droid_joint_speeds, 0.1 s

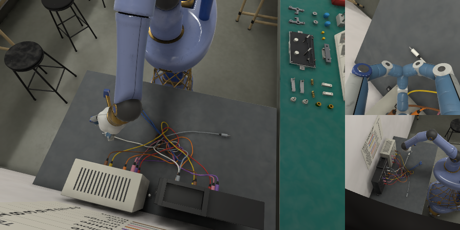R joints -3 39 -2 101 138 -48 119, 541 -117 132, 1 -52 -86, -5 85 -52, 0, tips 0 -7 133, 7 4 134, -7 4 133. Torso joints 574. Base. Camera 727 165 809, -39 -7 -92, -22 98 2

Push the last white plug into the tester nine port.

[-0.11, 0.33, -0.10, -0.03, -0.06, 0.16, 0.41, 1.00, 0.000, 0.000, 0.000, 0.000, 0.000, 0.000, 0.000, 0.000, 0.000, 0.000, 0.000, 0.000, 0.00]
